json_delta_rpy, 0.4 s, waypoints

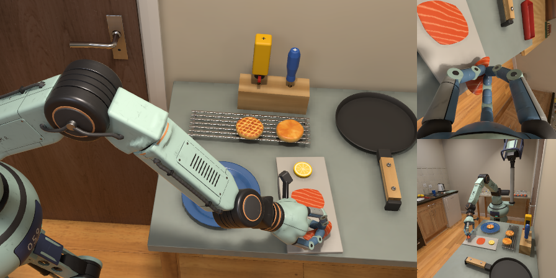R 722 39 61, 71 31 -64, 64 -66 39, 0, tips 0 -10 145, 4 2 142, -7 6 144. Base. Camera 561 -564 1039, -9 64 -76, 99 14 0

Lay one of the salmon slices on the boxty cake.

{"arm": {"position": {"x": -0.8, "y": -0.2, "z": 16.4}, "rotation": {"roll": 0.0, "pitch": 0.1, "yaw": 0.0}, "thumb": {"thumb_x": 0.0, "thumb_y": 6.9, "thumb_z": -3.1}, "index": {"index_x": -4.6, "index_y": -2.5, "index_z": -2.6}, "middle": {"middle_x": 7.5, "middle_y": -6.0, "middle_z": -4.8}}}
